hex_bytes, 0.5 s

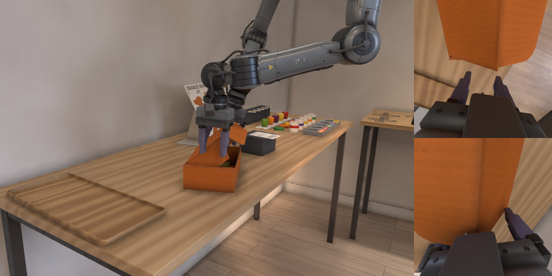R 56 292 1178, -31 95 5, -95 -31 -11, 92. L 21 263 910, -3 100 3, 93 4 -37, 51. Base. Camera 402, 0 24 97, 100 -2 0

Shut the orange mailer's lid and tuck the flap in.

80F7E584A80080080005CA5DCBF7A88C28355ABE09800800800
